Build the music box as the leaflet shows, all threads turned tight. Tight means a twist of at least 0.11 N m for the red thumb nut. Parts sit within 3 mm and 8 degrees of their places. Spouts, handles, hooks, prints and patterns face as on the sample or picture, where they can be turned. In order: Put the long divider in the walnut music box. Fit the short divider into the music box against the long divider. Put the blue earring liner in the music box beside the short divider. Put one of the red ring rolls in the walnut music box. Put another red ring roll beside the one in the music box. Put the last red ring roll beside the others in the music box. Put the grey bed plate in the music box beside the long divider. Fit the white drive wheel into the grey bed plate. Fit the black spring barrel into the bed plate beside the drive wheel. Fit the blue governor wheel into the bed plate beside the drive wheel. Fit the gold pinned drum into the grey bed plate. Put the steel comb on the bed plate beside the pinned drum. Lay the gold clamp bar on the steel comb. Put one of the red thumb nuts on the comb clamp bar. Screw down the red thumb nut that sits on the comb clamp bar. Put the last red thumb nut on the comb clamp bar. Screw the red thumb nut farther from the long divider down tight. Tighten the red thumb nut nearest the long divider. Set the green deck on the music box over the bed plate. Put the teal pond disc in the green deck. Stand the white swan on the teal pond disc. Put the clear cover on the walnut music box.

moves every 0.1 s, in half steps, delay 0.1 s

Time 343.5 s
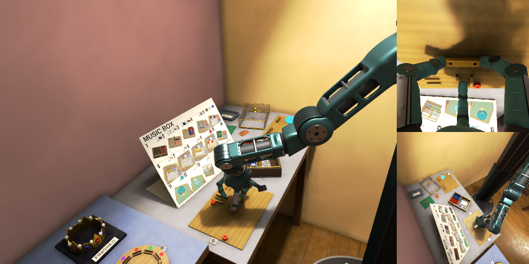C529 R512681440481597513412489454052t500461652i533519652m479512649e569599418

R500490500t500517495i479488493m508495497
R500476500m503498500
R500466500t500517496
R500458500
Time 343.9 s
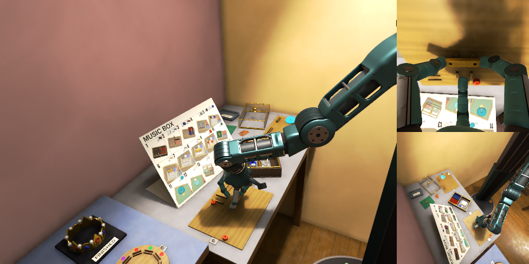C529 R512677440481597513412489454046t500461652i533519652m486508646e571601418

R500458500
R498466501
R500476500
R500488500499500498500
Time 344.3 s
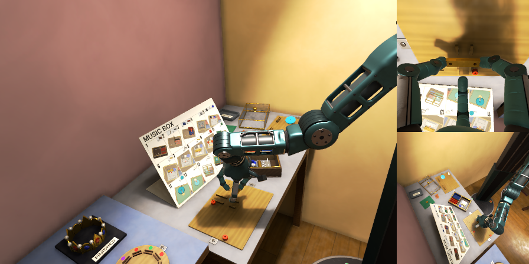C529 R512670440481597513412489454045t500462652i533519652m486508646e573602418

hold
R500500500
hold
R503500501
R508498510500498500500
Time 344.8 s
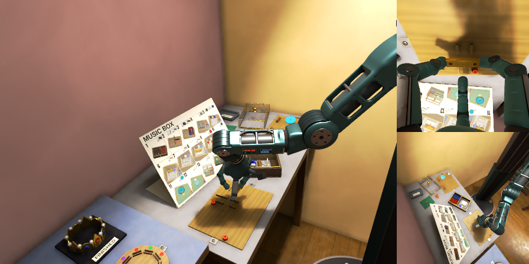C529 R512669440482598512412489454045t500462652i533519652m486508646e572602418

R517496523500494500500
R532494541499488498500
R545492558499484498500
R557492573499480498500
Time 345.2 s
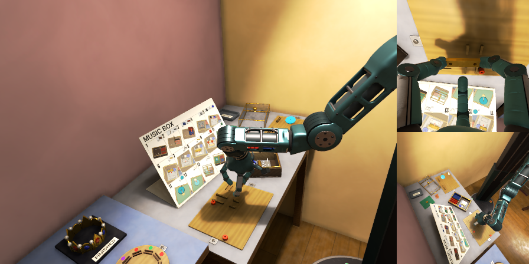C529 R518668448482598511415490448045t500462652i533519652m486508646e579606421

R564492581501478497500
R566496584501478497500
R565498583501478497500
R565500583501476497500
